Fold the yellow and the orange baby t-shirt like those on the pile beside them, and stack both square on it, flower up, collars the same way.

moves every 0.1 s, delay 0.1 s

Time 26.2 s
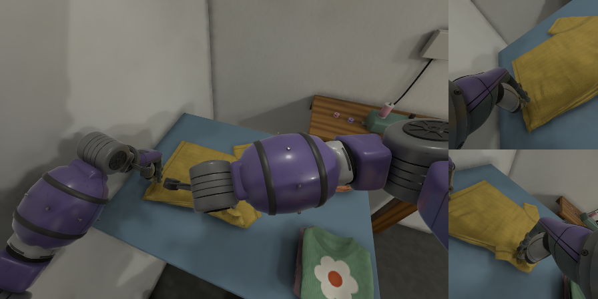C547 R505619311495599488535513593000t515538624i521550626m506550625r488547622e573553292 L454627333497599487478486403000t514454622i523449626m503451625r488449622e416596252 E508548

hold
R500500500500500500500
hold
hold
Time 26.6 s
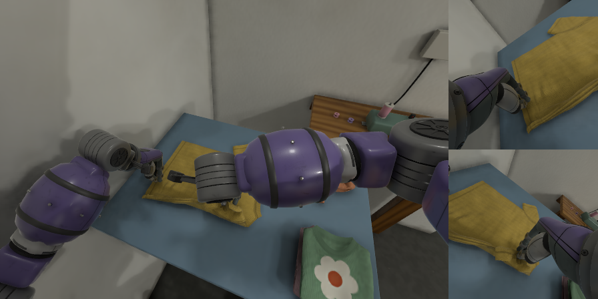C547 R505619312495599487536514592000t515538624i521550626m506550625r488547622e573553292 L454627333497599486478486404000t513454621i523449626m503450625r488449622e416596253 E508548

Lt500501500
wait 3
L499500497501500500500t500504501i500498501m499497501r500498500
L498500495t500515502i501488503m499487502r500490500
R500501499 L497500493501499500500t500526502i501478502m499480502r500480500
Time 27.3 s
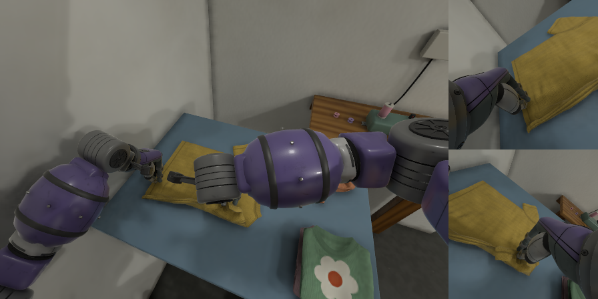C547 R505619312495599487536514592000t515538624i521550626m506550625r488547622e573553292 L454628332497599487478487403000t513459622i523446627m502446626r487446622e416596251 E508548

L497500492502499500500t500526501i501476501m499476501r500477500
L497500491502499499500i499482499m501485499
L497500490502499499500t501507500i498492498m501492498r500493500
L496500490502499499500m502498498r500497500
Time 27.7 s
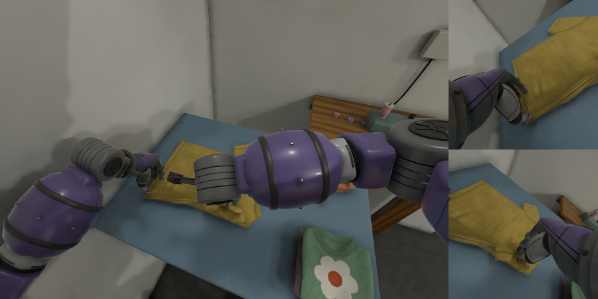C547 R505620312495599487536514592000t515538624i521550626m506550625r488547622e573554292 L452627328498599490479490403046t513484623i523422627m502424626r487424622e414596246 E508548

L496500490502499500500
L496500490503499500500i499500499
L497500491503499500500
L497501490503499499500t501499501i499501499
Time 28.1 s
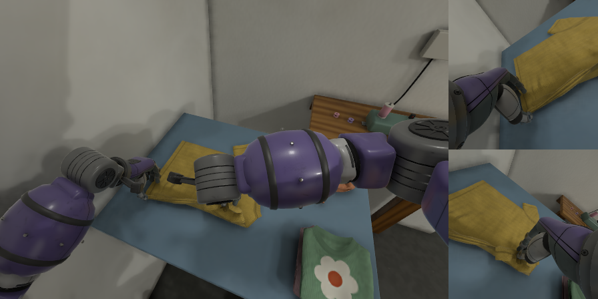C547 R505620312495599487536514592000t515538624i521550626m506550625r488547622e573554292 L451627324498600494481494402046t514484623i522423626m504423625r487423622e412596240 E508548

L497502491503499499500
L498506492503500499500
L499509493503500499500
L499510495503500500500
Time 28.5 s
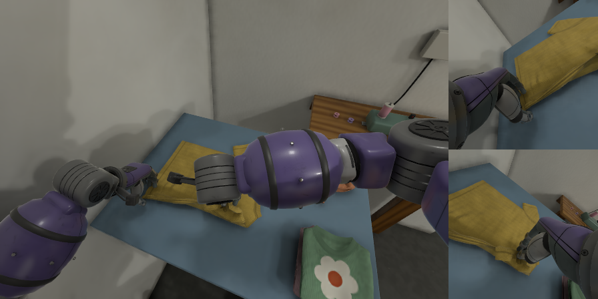C547 R505620312495599487536514592000t515538624i521550626m506550625r488547622e573554292 L450630321500600498481498402045t515483624i521424625m504423625r487423622e411596233 E508548

L499509498
L499509499
L500508500
L500507500
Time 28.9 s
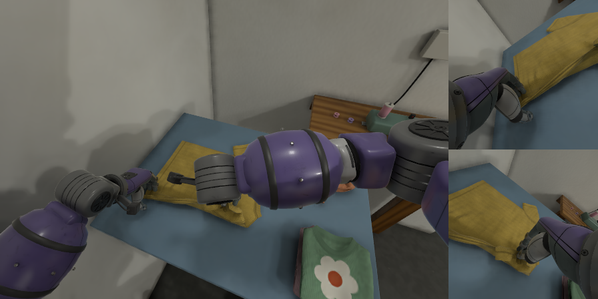C547 R505620312495599487536514592000t515538624i521550626m506550625r488547622e573554292 L450633321500600500481500402045t515483624i521424625m504423625r487423622e412596231 E508548

L500505500
L500503500
hold
hold
L501501501t500495500i500504500m500505500r500506500
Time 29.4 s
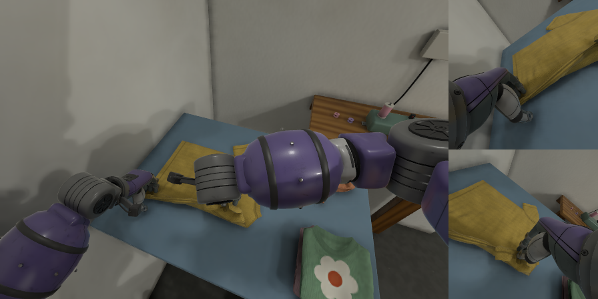C547 R505620312495599487536514592000t515538624i521550626m506550625r488547622e573554292 L450634321500600500481500402044t515483624i521424625m504423625r487423622e412596231 E508548

L501501502500500500500
L501501503t500495500i500504500r500506500
L500501503501500499500t500496500i500504500m500504500r500506500
L500501503t500496500i500504500m500504500r500506500
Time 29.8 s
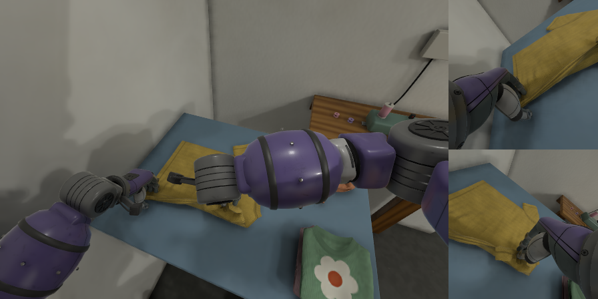C547 R505620312495599487536514592000t515538624i521550626m506550625r488547622e573554292 L450634322500600501481501402034t515478624i521429625m504429625r487430622e413597231 E508548

L501501503t500496500i500504501m500504501r500506500
L501501503t500495500i500504501m500504501r500506500
L501501503t500495500i500505500m500504500r500506500
L501502503501500500500t500495500i500506500m500505500r500506500
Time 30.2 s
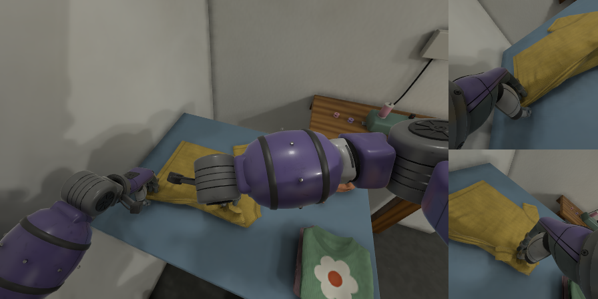C547 R505620312495599487536514592000t515538624i521550626m506550625r488547622e573554292 L450634323501600501481501402023t515472625i521434626m504434625r487438622e413597232 E508548

L501502503t500495500i500506500m500505500r500506500
L500501503t500495500i500505500m500504500r500506500
L500502503t500495500i500506500m500505500r500506499
L501502503t500495500i500506500m500505500r500506499
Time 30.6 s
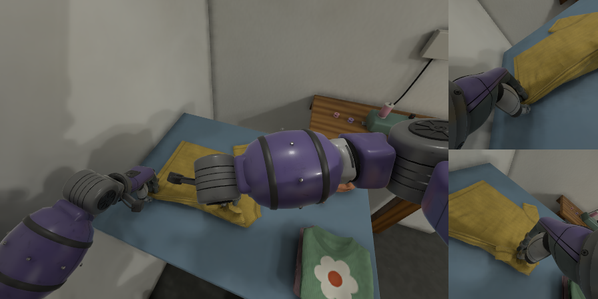C547 R505620312495599487536514592000t515538624i521550626m506550625r488547622e573554292 L450634325501600503481503402011t515467625i521441626m504440625r487445622e414597233 E508548

L501502503500500500500t500495500i500506500r500506500
L500502503t500495499i500507499m500505500r500505500
L500502502501500500500t500494499i500506499m500505500r500504500
L500502501t500494500i500506499m500505500
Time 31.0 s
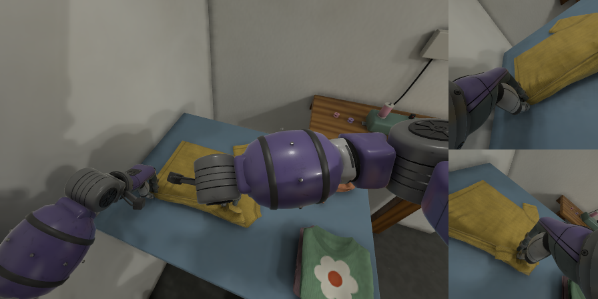C547 R505620312495599487536514592000t515538624i521550626m506550625r488547622e573554292 L451634326501600503481504402001t515463625i521448626m504446625r487452622e414598234 E508548

Li500505499m500505500
L500502500t500499499m500505500
Lt500495499i500504499m500501500
Lt501478492i498513495m501505497
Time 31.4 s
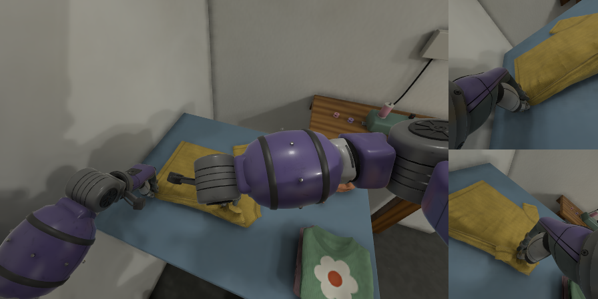C547 R505620312495599487536514592000t515538624i521550626m506550625r488547622e573554292 L451634326501600504481504402000t515463626i522449626m504450626r487453622e414598234 E508548

Lt504462482i497521490m501509494
L499502500t506453472i497528485m501513493
L499499501499500501500
L500497501498500501500m501510494
L501494502497500501500t506454472
